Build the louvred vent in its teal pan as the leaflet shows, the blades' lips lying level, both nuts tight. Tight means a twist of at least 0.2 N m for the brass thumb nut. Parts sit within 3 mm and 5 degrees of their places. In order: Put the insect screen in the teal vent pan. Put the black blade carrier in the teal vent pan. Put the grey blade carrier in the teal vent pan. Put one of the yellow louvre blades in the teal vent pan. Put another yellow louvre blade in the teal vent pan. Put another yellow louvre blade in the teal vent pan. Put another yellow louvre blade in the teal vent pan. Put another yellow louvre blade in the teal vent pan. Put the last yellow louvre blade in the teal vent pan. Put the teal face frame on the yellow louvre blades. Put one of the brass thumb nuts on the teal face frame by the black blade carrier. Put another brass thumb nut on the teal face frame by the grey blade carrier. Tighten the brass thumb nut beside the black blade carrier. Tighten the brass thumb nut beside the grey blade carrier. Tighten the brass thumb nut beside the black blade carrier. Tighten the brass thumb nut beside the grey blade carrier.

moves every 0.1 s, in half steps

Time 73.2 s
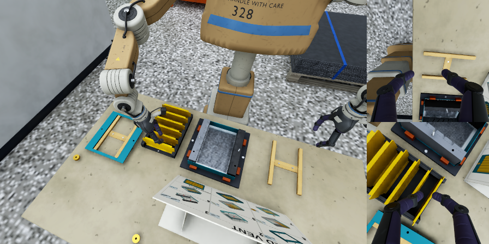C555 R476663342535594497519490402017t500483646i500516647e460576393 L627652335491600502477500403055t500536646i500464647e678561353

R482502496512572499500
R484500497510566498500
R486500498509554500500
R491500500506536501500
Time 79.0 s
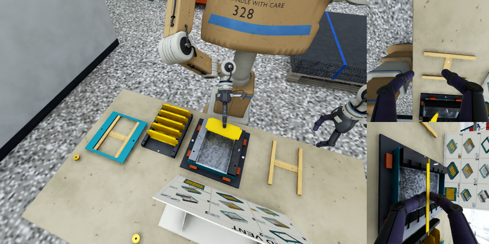C555 R543665356499561421477423441000t500495644i500506646e494592386 L627652335492600502477500403055t500536646i500464647e677561353

Re489506506
hold
hold
R498500504501500498500
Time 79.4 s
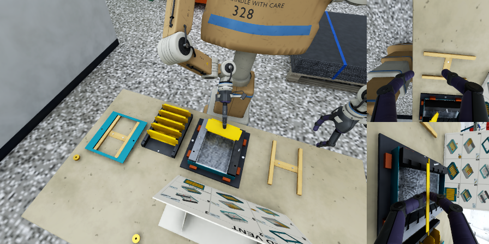C555 R543665356499561421478423441000t500495644i500506646e493592386 L627652335491600502477500403055t500536646i500464647e678561353

R496502500
R495506498500500500500
R495506496
R497506497
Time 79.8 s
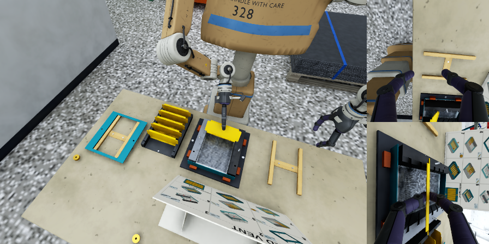C555 R543666355499561421477423440000t500495644i500506646e492593387 L627652335491600502477500403055t500536646i500464647e678561353

R497504497
R498504495
R498504495
R496506494
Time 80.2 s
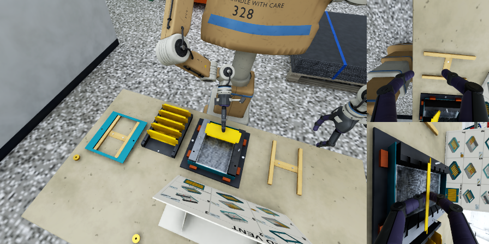C555 R543668353499561421477423440000t500495644i500506646e491595388 L627652335491600502477500403055t500536646i500464647e678561353

R495506496499498497500
R495506496500496496500
R494504495498494495500
R494506495498494495500
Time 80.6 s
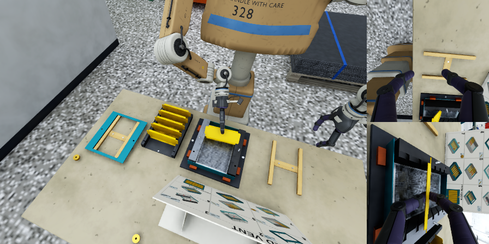C555 R541669352503560420477423441000t500495644i500506646e490594387 L627652335491600502477500403055t500536646i500464647e678561353

R494508493500494496500
R496506494
R498508495
R499508493500500500500t500526483i500459467
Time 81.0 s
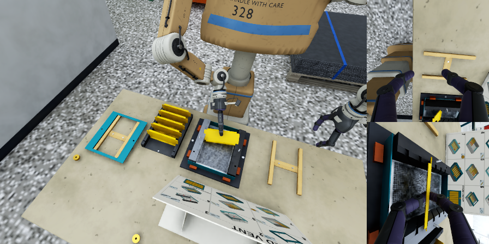C555 R540671350506560420477423440000t500495644i500507646e488594388 L627652336492600502477500403055t500536646i500464647e678561353

R501496503
R503496503
hold
hold
hold
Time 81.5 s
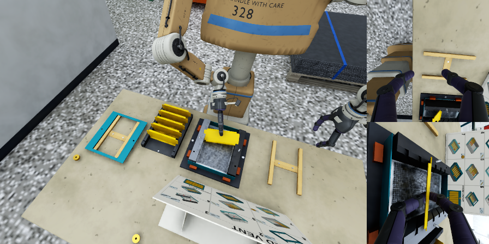C555 R540671351506560420477423440000t500495644i500506646e488593388 L627652335492600502477500403055t500536646i500464647e678561353

hold
R507490510
R510484518
R510480522e516480485
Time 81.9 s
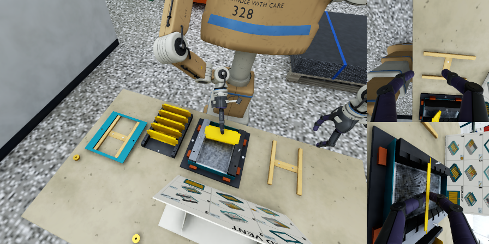C555 R542669353506560421477423440000t500495644i500506646e489592387 L627652335491600502477500403055t500536646i500464647e678561353

R508478521e513472482
R504478520e508480486
R503480519e501490494
Re498496499
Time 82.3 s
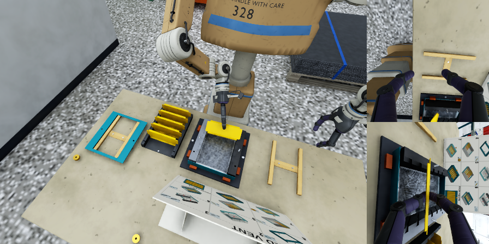C555 R543665356506560420477423440000t500495644i500506646e493587383 L627652335491600502477500403055t500536646i500464647e678561353

R500494504
hold
hold
R498498504498500499500
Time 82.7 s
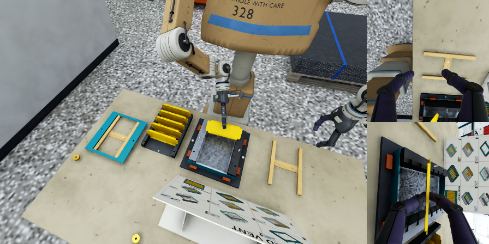C555 R543665356506560421477423440000t500495644i500506646e492588384 L627652335491600502477500403055t500536646i500464647e678561353

hold
R501498503503506503500
R503502499508514510500
R500504496509518513500
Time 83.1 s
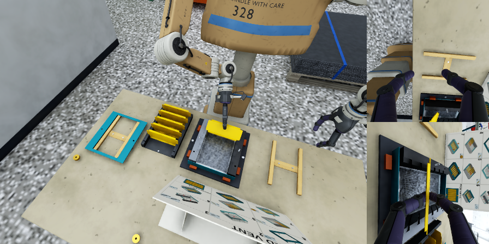C555 R544666355497563423476425439000t500495644i500506646e489593387 L627652335491600502477500403055t500536646i500464647e678561353

R496504494508516510500
R496504494506510507500
R496506494503504503500
R498504495
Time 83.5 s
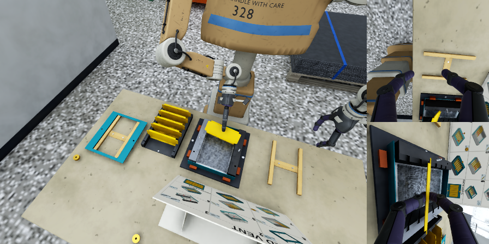C555 R543667354489566426476426437000t500495644i500506646e488601393 L627652335491600502477500403055t500536646i500464647e678561353

R500504496
R500504496
R500504496
R497504497499498497500
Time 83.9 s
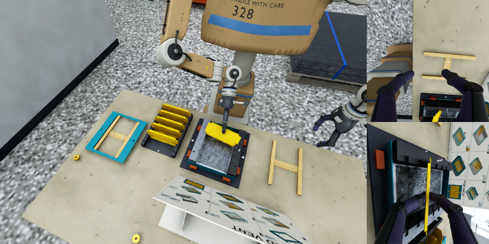C555 R543668352490566426476426437000t500495644i500506646e488602393 L627652335491600502477500403055t500536646i500464647e678561353

R494504495497496497500
R491504496498494495500
R491504496499494493500
R493506497498496495500
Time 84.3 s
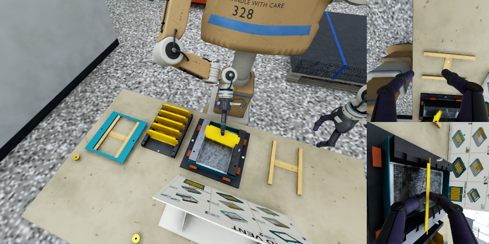C555 R542670350495565425475426437000t500495644i500506646e486600393 L627652335491600502477500403055t500536646i500464647e678561353

R495506496
R497504497498498499500
R496504498
R495504496
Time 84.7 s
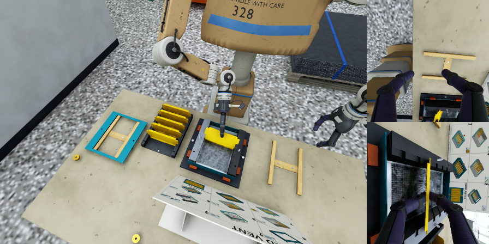C555 R541672349496565424475425438000t500495644i500506646e486600392 L627652335491600502477500403055t500536646i500464647e678561353

R495506496
R495506496
R495506496
R495504496
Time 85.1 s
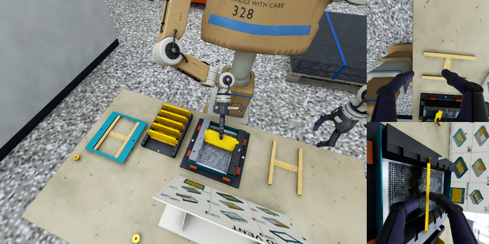C555 R540673347496565424475426438000t500495644i500506646e485601393 L627652335491600502477500403055t500536646i500464647e678561353

R495504496
R496504498e497500501
Re500500500
R499498502
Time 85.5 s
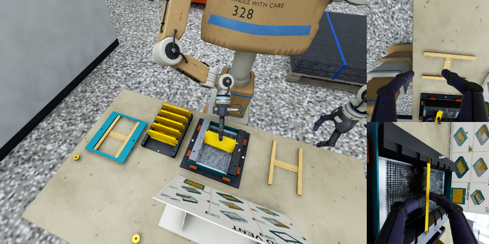C555 R540674347496565424475425438000t500495644i500506646e485601393 L627652335491600502477500403055t500536646i500464647e678561353

hold
hold
Rt500526484i500458466
hold
R497498501
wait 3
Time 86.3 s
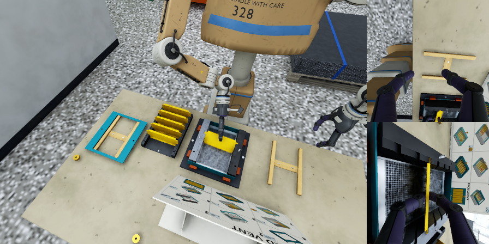C555 R540674346496565424475426438000t500494645i500506646e485601393 L627652335491600502477500403055t500536646i500464647e678561353

R499494506t500514493i500476486
R500492509t500499500i500499500
R500490509t500498500i500502500
R502490510t500496500i500504500
